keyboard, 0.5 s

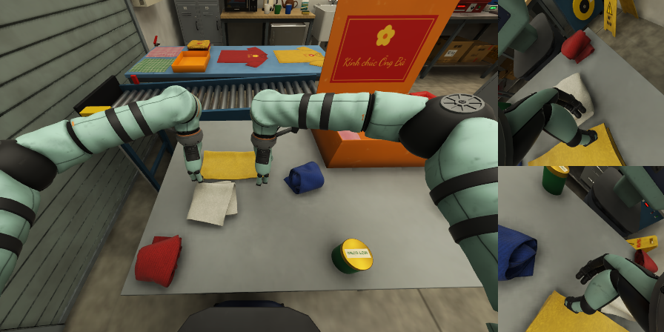R 48 414 317, 8 93 35, -20 36 -91, 35, tips 13 15 104, 18 63 105, 3 63 105. L -161 408 322, -9 93 35, -23 -36 90, 34, tips 13 -16 105, 18 -63 105, 3 -63 106. Base. Head 0 36. Camera 476, 0 77 64, 100 0 0

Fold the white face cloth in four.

R> a7 r22 s10 k5 e13 j3 L> a3 r21 s14 k5 q12 l3
